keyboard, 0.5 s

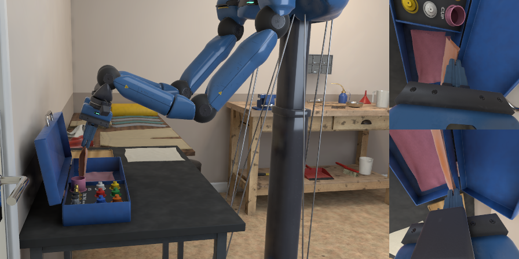R -385 285 1442, -33 94 -8, -92 -34 -22, 2. L -343 285 1265, -33 94 -7, -91 -34 -23, 2. Base. Camera 455, 1 18 98, 100 -3 0

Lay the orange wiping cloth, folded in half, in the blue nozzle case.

R> a22 f29 s4 L> a21 f29 s5 x2
